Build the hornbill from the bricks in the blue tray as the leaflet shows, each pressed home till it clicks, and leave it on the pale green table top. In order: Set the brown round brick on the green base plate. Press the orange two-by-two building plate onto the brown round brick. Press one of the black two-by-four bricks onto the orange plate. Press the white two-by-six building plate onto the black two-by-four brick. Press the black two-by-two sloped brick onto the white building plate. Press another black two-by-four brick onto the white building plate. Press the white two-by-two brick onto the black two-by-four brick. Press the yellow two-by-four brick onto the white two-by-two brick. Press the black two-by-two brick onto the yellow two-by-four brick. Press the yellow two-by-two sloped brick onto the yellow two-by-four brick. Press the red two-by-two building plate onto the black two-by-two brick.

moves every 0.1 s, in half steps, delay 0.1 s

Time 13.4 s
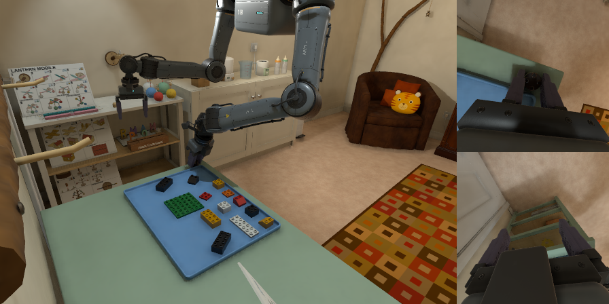C527 R402607540498600493590505544094e486563580 L470641504471592528569500572031e554557446

L499458458500488500500
L500458430500482500500
L497464410500476500500
L496474401500474500500
L495482399500472500500e528480471
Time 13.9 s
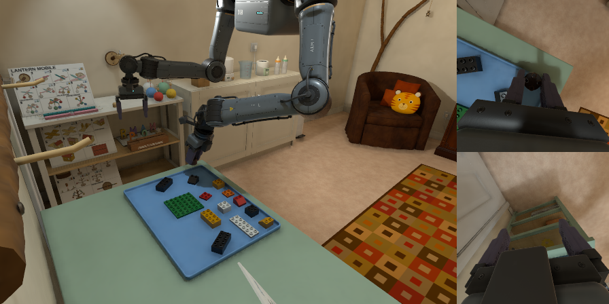C527 R402607540498600493590505544094e486563580 L470631490467592523558500581031e560553438

L495488396500472500500e526482475
L498496397500472500500e522480476
L497500395500472500500e519480476
L497504395497472500500e514484479
L497510395497472500500e511486484
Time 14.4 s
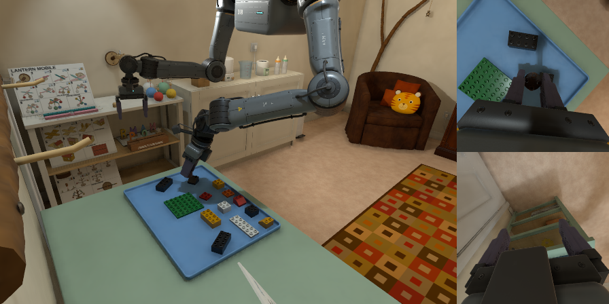C527 R402607540498600493590505544094e486562580 L468628461462592514534499594031e566547430

L498520407500474500500
L499528421500478500500
L499532448498486501500
L499530476498492501500
L501518494
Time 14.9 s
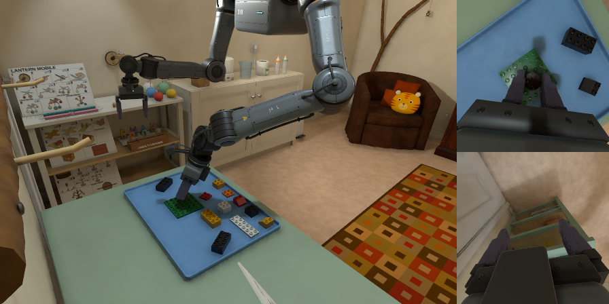C527 R402607540498600493590505544094e486562580 L467634438460592505514500599031e567545428

L500504500500500500500
L500500500
hold
L501500502501500502500
L503502500503502510500
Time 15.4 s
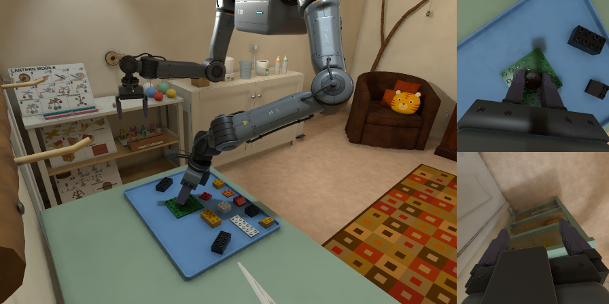C527 R402607540498600493590505544094e486562580 L467636437460592505512500599031e567546428

L506502498503502520500
L509502498502502523500
L506502501503502520500
L497500500501500512500
L493500500
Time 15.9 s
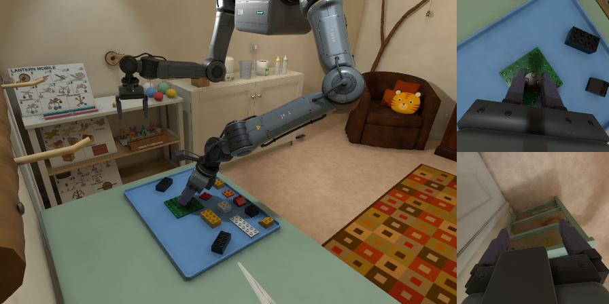C527 R402607540498600493590505544094e486562580 L469637437447584508514500599031e574545428

L494502502499500496500
L498506501498500491500
L498508501497500480500
L498510501496500471500
L500512503496500478500
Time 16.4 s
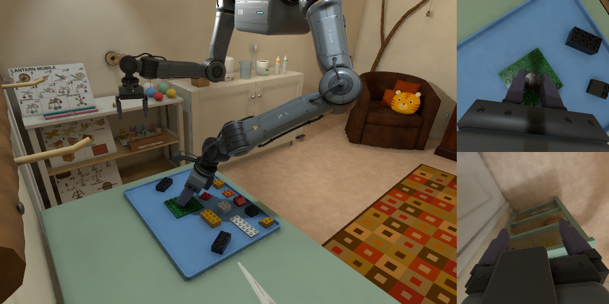C527 R402607540498600493590505544094e486562580 L468638437452588507513500599031e571545429

L505518504
hold
L508514504500500497500
hold
hold
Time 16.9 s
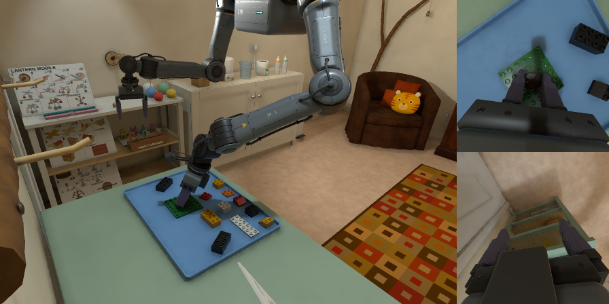C527 R402607540498600493590505544094e486562580 L467639437460592505513500599031e566546429

L504506502
L502498499500500500500
L505482496
L512466489500498500500
L535462466500492500500e540480483
L555466447500486500500
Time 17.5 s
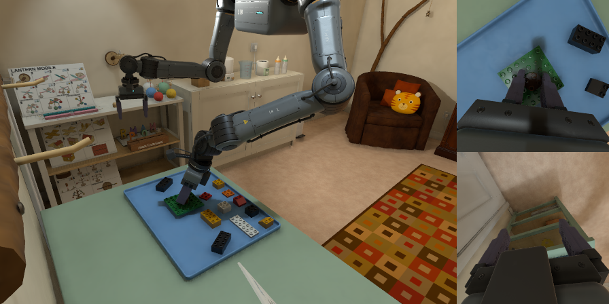C527 R402607540498600493590505544094e486562580 L468635436460592505513500599031e568544427

L572474436502484499500
L576480431500484500500
L576488428500482500500
L576492428500482500500
L576494428500482500500
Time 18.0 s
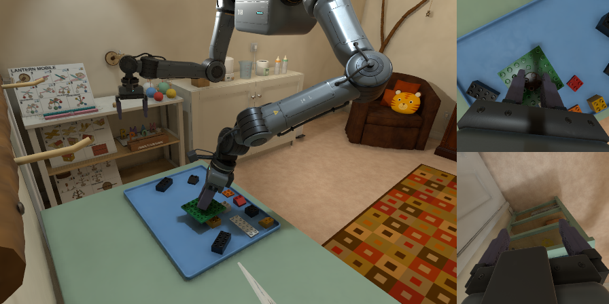C527 R402607540498600493590505544094e486563580 L487628419460592499497500600031e584533420

L578498427500482500500e548452487
L581502427500482500500e543454490
L579504429500482500500
L578506427498482501500
L579510429498482501500
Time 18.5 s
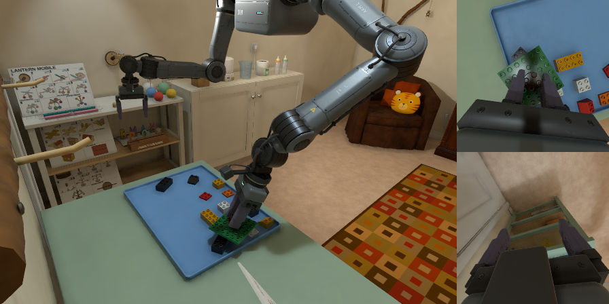C527 R402607540498600493590505544094e486563580 L509628398461592492480500598031e596519416

L577514430500484500500
L576518431500484500500
L569526436500484500500
L561534445499486498500
L541536464499490498500
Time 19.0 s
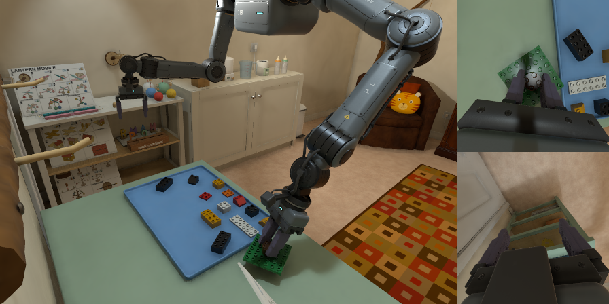C527 R402607540498600493590505544094e486563580 L530632379462592486465500594031e600513415

L520532483
L506524495500498500500
L502514499
hold
hold
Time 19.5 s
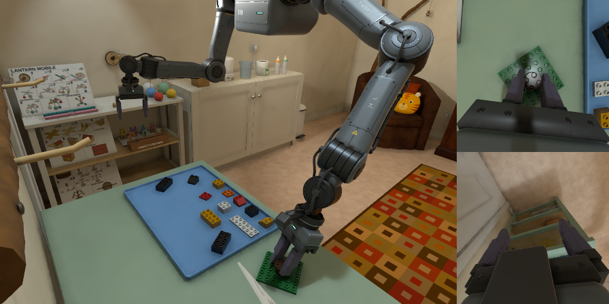C527 R402607540498600493590505544094e486563580 L536640374463592484460500592031e599519417

hold
L500500500500500500510
L500500500500500500513
hold
hold
hold
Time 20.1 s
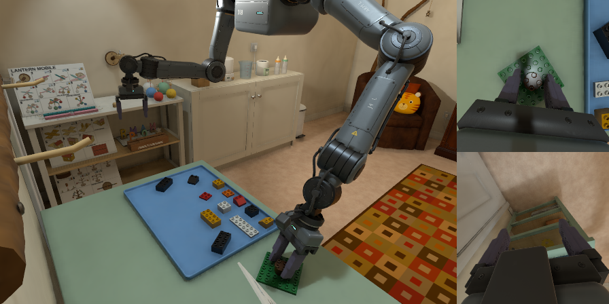C527 R402607540498600493590505544094e486563580 L536640374463592484460500592044e599519417

L500496500
L498482504
L496466511
L485456534500498500500e517460490
L474454559500494500503
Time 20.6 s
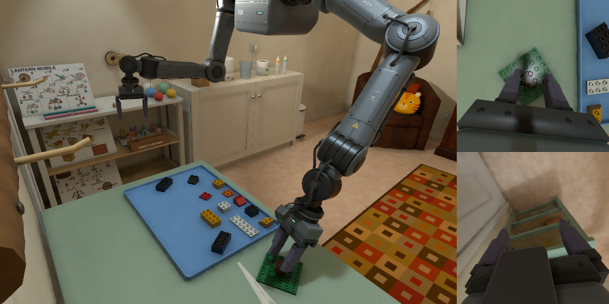C527 R402607540498600493590505544094e486563580 L535635376464592484460500592044e600515416

L469462578502492499500
L465470586502492499500
L461478589500492500500
L461484592500492500500
L462488593500492500500
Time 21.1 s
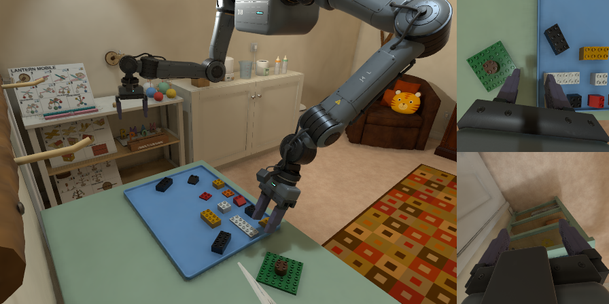C527 R402607540498600493590505544094e486563580 L526626398466592481453501588047e603507414

L461490592500492500500
L461494592502492499500e507554532
L462498593502492499500
L461502592500492500500
L461506592500492500500
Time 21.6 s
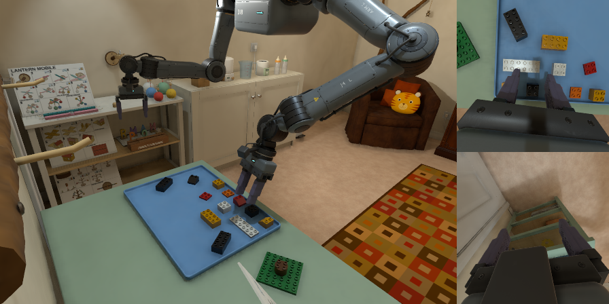C527 R402607540498600493590505544094e486562580 L515624424468592479446501584047e605519421

L462510593501492502500
L461514592501492502500
L467524582502492499500
L471530569502492499500
L482532543
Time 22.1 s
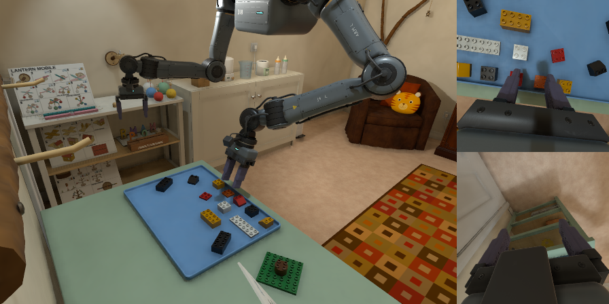C527 R402607540498600493590505544094e486562580 L505628449470593477439500580047e600537434

L493530520
L499518506
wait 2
L500500500
hold
L500506500
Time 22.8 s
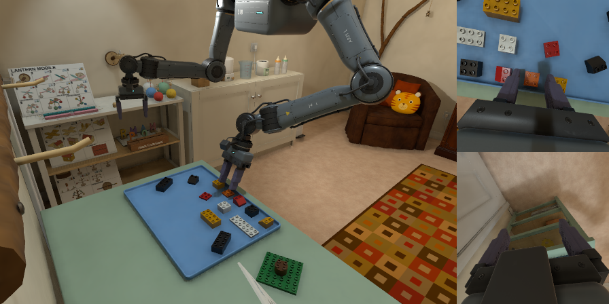C527 R402607540498600493590505544094e486562580 L503633453470593477439500579047e596543437

L498516501500498500500
L498526501
L500530500
L500528500e494512512
L500520500e496510511
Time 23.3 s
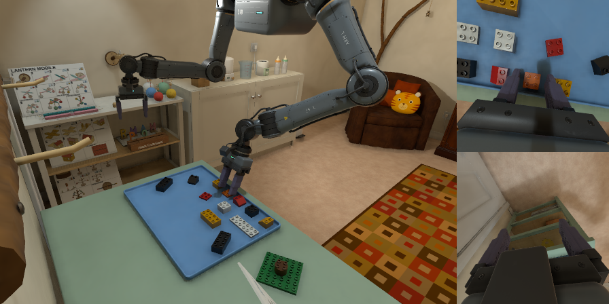C527 R402607540498600493590505544094e486562580 L503639453470593477438500578047e595545439

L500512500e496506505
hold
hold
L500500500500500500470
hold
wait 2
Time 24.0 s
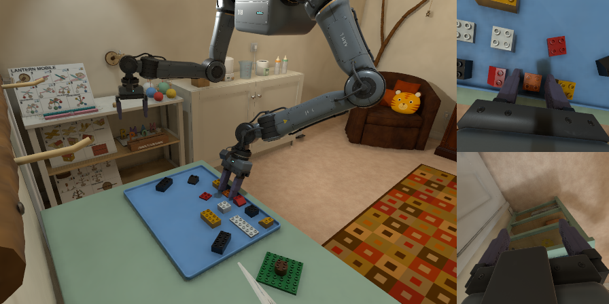C527 R402607540498600493590505544094e486563580 L503641453470593477438500578047e594546440

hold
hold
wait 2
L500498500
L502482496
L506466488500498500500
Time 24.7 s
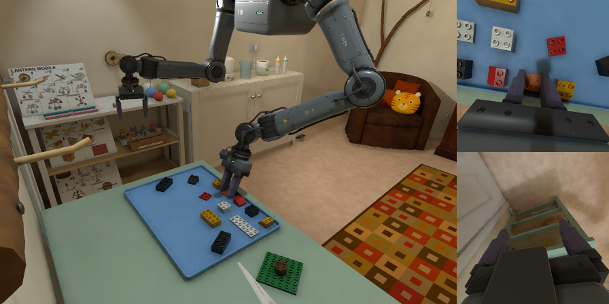C527 R402607540498600493590505544094e486563580 L503641453470593477438500578031e594546440

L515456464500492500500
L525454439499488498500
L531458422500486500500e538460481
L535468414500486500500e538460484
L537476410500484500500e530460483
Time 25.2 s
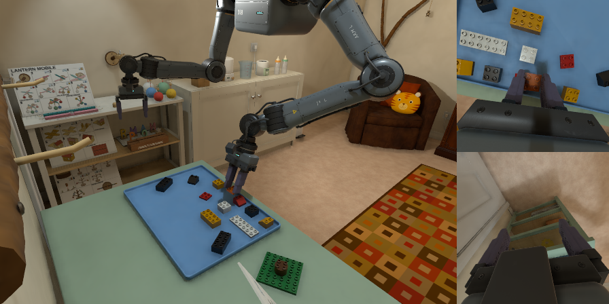C527 R402607540498600493590505544094e486563580 L508630440472592474432500573031e602538435

L538482407500484500500e523462480
L539486406500484500500e518464481
L539490406499482498500
L539494406499482498500
L538496407500484500500
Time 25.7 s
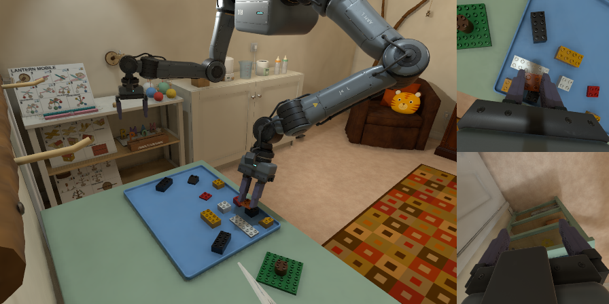C527 R402607540498600493590505544094e486563580 L519625414477592470421500561031e608527430

L539498406500484500500
L539504406500482500500e500488490
L538508407500482500500e496498495
L536514408499484498500e491502494
L534522415499486498500e486508495
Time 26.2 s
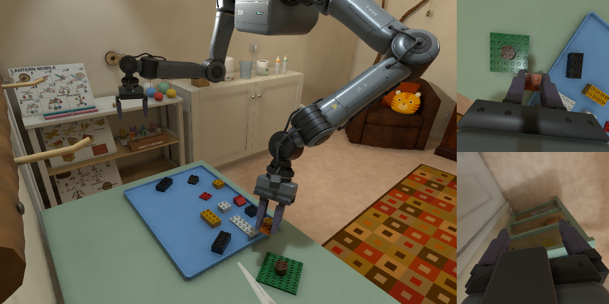C527 R402607540498600493590505544094e486563580 L530626388482593467412500548031e608522426

L530530430500488500500
L520532457498492501500
L508528481498496501500
L502518496
hold
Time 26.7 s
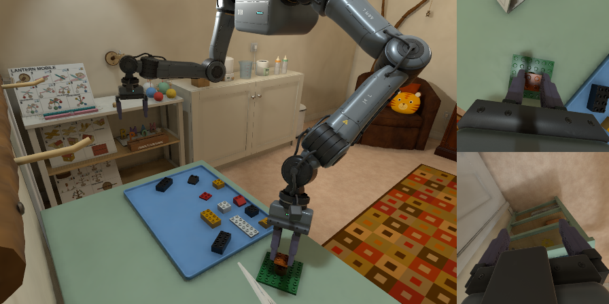C527 R402607540498600493590505544094e486563580 L536633372485592465408500539031e604526426

hold
L500498500
hold
hold
L500500497
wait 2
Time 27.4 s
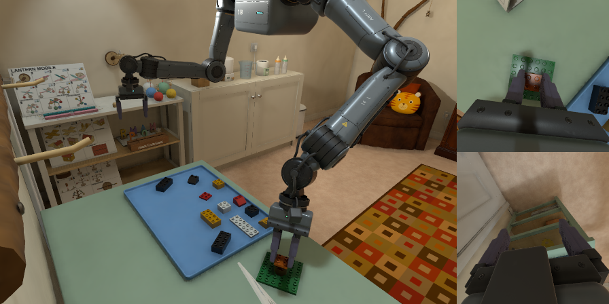C527 R402607540498600493590505544094e486563580 L536634372485592465408500539031e604527426

hold
L501502502497500510500
L504504502492500519500
L507504502491500522500
L504502502492500519500
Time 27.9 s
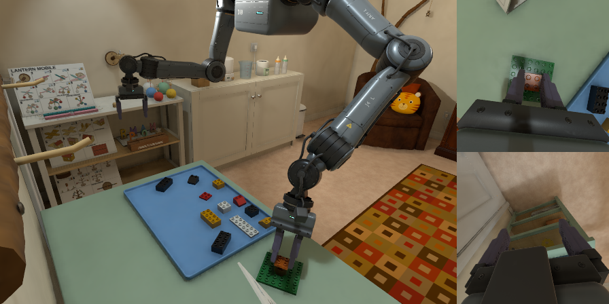C527 R402607540498600493590505544094e486563580 L537634372477589461408493539031e606526427

L497500500496500511500
L493500498
L495502496500500497500
L500506500503500490500
L500508503508500481500
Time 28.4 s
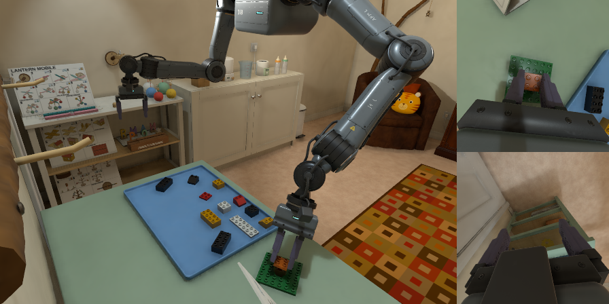C527 R402607540498600493590505544094e486563580 L536635372473587460409489539031e608526429

L498510501512500473500
L500514503510500480500
L502518506
hold
hold
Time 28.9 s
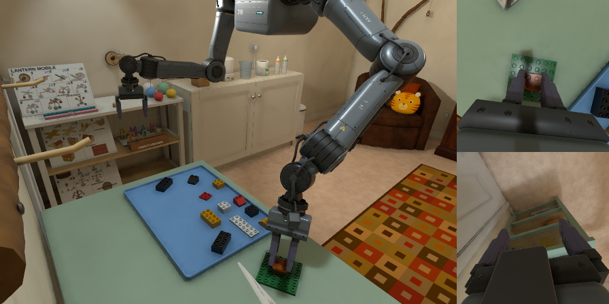C527 R402607540498600493590505544094e486562580 L535636372485592465408500539031e602528426

hold
L502506503502500499510
L500500500500500500513
hold
hold
hold
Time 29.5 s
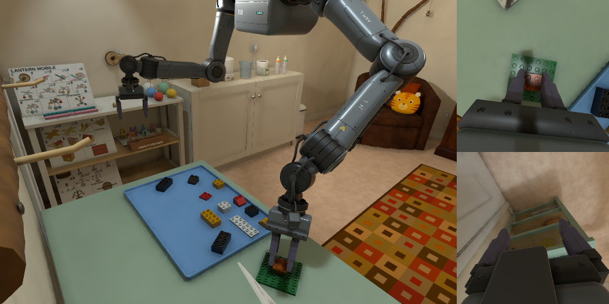C527 R402607540498600493590505544094e486563580 L536636372485593465408500539039e602528426

L500496500
L497482502
L488468507
L464464519e500500500
L442466536497500500503
